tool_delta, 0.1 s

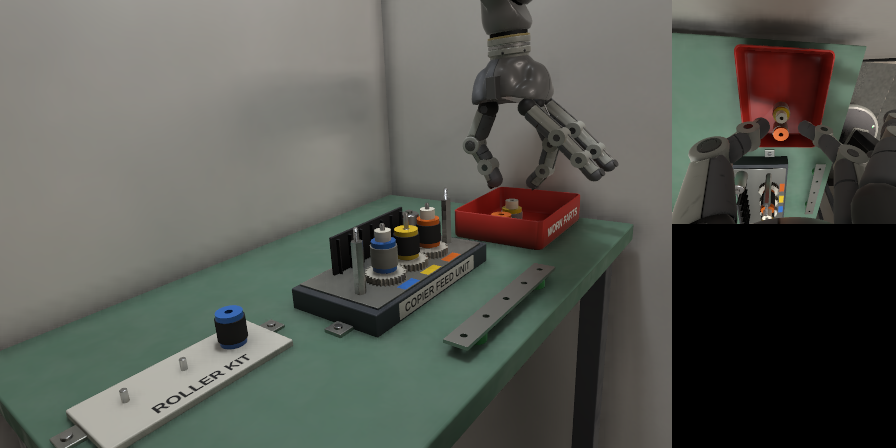R 261 182 770, 4 100 -4, 74 -5 -67, 38, tips 0 -32 176, 30 125 157, 0 30 178, -30 124 157. Camera 276, -3 30 96, 100 9 0

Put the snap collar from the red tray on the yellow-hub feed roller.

R499499511500500500492t500505499i500497503m500492498r500498502
